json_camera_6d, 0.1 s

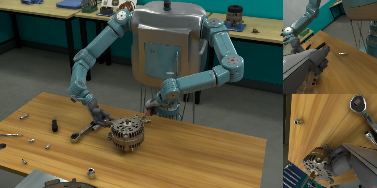R -134 118 1499, 87 22 -44, 2 87 48, 7, tips 18 38 122, 22 67 126, 4 53 121. L 68 114 1562, 15 82 55, 87 16 -46, 0, tips 54 -100 78, 24 -43 57, 5 -40 54. Base. Camera 958, -1 -87 -48
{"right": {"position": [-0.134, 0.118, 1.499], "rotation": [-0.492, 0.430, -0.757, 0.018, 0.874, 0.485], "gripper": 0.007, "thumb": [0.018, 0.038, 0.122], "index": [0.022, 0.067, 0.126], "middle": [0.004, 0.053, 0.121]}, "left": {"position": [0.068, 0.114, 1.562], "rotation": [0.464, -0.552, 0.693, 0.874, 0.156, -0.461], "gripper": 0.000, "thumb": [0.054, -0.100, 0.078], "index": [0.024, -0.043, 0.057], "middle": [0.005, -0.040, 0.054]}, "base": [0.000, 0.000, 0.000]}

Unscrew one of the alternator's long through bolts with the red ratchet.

{"right": {"position": [-0.134, 0.122, 1.501], "rotation": [-0.491, 0.434, -0.755, 0.020, 0.872, 0.488], "gripper": 0.000, "thumb": [0.022, 0.067, 0.107], "index": [0.020, 0.047, 0.120], "middle": [0.004, 0.053, 0.122]}, "left": {"position": [0.026, 0.108, 1.575], "rotation": [0.132, -0.604, 0.786, 0.985, -0.009, -0.173], "gripper": 0.000, "thumb": [0.054, -0.100, 0.078], "index": [0.023, -0.048, 0.055], "middle": [0.005, -0.046, 0.052]}, "base": [0.000, 0.000, 0.000]}
